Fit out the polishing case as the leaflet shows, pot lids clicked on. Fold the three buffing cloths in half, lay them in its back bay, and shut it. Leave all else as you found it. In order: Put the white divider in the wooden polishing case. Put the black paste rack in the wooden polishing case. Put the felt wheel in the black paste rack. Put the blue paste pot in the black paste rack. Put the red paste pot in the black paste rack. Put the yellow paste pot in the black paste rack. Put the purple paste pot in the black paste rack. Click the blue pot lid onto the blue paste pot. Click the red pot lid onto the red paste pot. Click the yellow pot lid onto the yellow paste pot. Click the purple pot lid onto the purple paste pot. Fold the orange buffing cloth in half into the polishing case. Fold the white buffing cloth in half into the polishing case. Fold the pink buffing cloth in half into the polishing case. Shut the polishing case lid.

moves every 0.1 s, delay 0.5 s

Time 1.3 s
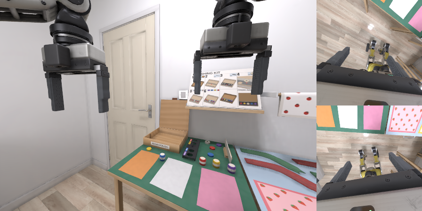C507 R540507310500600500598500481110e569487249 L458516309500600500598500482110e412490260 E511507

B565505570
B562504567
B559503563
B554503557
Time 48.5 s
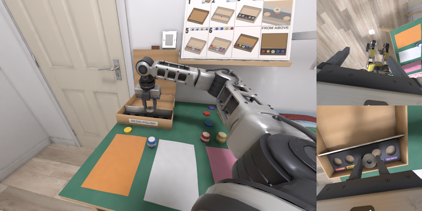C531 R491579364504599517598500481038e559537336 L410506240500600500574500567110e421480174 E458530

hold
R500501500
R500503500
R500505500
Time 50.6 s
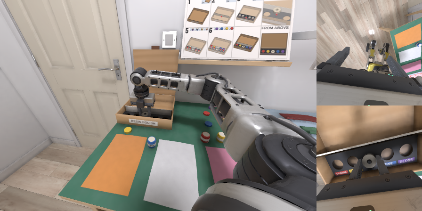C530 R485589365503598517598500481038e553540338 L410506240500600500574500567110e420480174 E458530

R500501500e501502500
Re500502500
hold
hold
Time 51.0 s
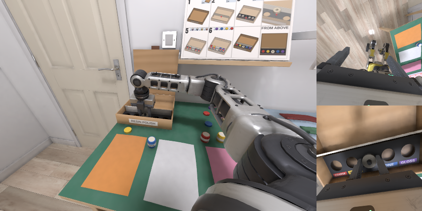C530 R485590365503598517598500481038e553541338 L410506240500600500574500567110e420480175 E458530

hold
hold
R500501500500500500512
hold
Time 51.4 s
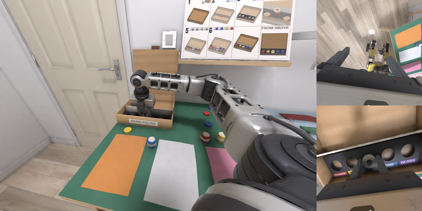C531 R485591365503598517598500481038e553541338 L411506240500600500574500567110e420480174 E458530

hold
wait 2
R499499500
hold
hold
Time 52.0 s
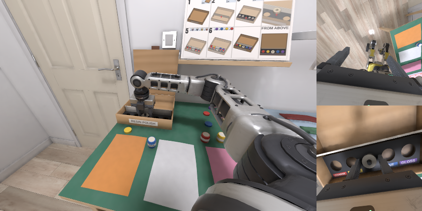C531 R485591365503598517598500481050e553541338 L410506240500600500574500567110e420480174 E458530

hold
R500492500
R501484500
R501476498
R502473496500499500500
R502479491499493499500
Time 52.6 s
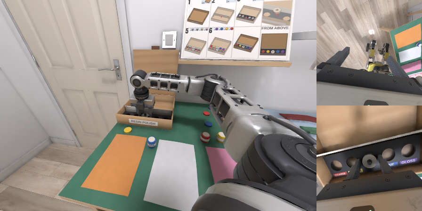C531 R485591365503598517598500481050e553541338 L410506240500600500574500567110e420480174 E458530

R503489487497487499503
R504496485497483499500
R505499482497482499500
R505500481497483499500
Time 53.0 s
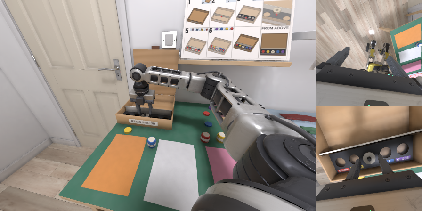C531 R485583364503598517598500482050e553539338 L410506240500600500574500567110e420480174 E458530

R505500481497483499500
R505500481497483499500
R505500480497483499500
R504500481497483499500e507497498
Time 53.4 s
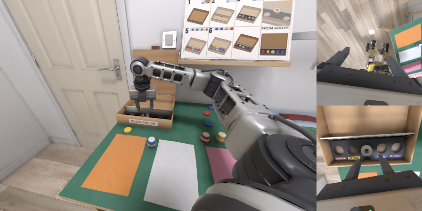C531 R487578358501599514600499503053e555537337 L410506240500600500574500567110e420480174 E458530

R504500481497483499500
R505501482497483499500
R505502482497483499500
R506503479497483499500
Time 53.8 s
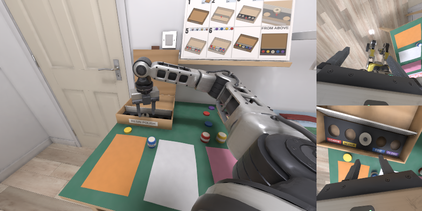C531 R489578350499599510596498529053e559538336 L410506240500600500574500567110e420480174 E458530

R507505475497483499500
R508509471497483499500
R509511470498483498500
R507510476499487498500
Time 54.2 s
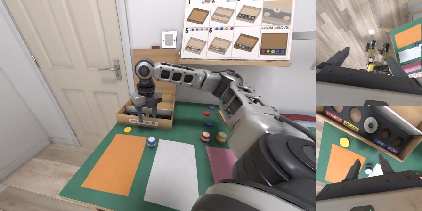C531 R491578341498600506585498553053e562537336 L410506240500600500574500567110e420480174 E458530

R504507484499491499500
R502504492
hold
hold
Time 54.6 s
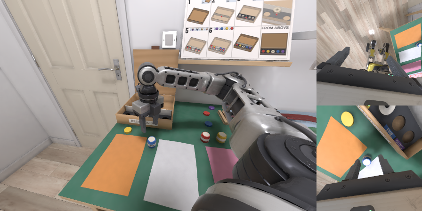C531 R494581329499600501567500574053e565539335 L410506240500600500574500567110e421480174 E458530

hold
R500509500
R500518500499500500497
R500521500
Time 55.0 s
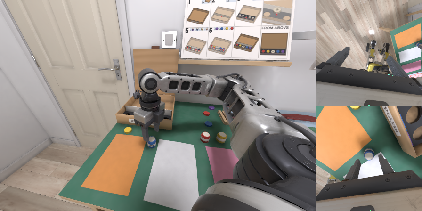C531 R496584323500600501559499581053e566540334 L410506240500600500574500567110e420480174 E458530

R500519500
R500512500
hold
hold
R500500500500500500479
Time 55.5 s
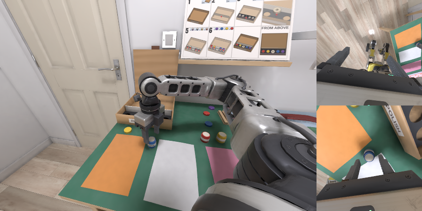C530 R496588323500600500559500581052e567541334 L410506240500600500574500567110e421480174 E458530

hold
hold
hold
hold
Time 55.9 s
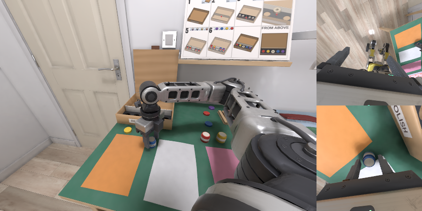C531 R496593323500600499559500581050e567543334 L410506240500600500574500567110e421480174 E458530

hold
R500492500
R500482500
R500474500e499488500
R500469501
R500468509
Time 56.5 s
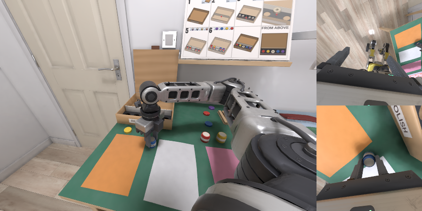C531 R496593323500600500559500581035e567543334 L410506240500600500574500567110e421480174 E458530

R501472518
R502482532
R503493543
R504499547
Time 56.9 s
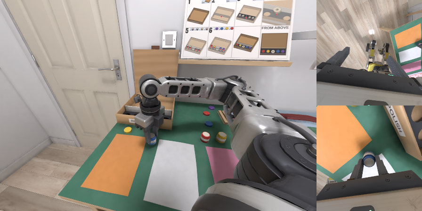C531 R496586323500600500559500581035e567540334 L410506240500600500574500567110e421480174 E458530

R504501548
R504501548
R503503546
R502511532
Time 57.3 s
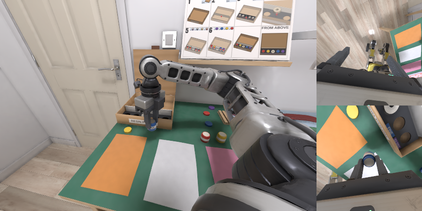C530 R496574332500600499559500581035e566537334 L410506240500600500574500567110e421480175 E458530

R501518516
R501517506
R500513502e503501499
hold
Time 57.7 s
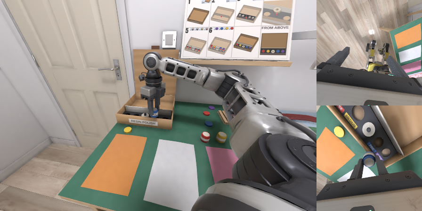C531 R498574353500600499559501581035e565538335 L411506240500600500574500567110e421480174 E458530

hold
R500500500
hold
hold
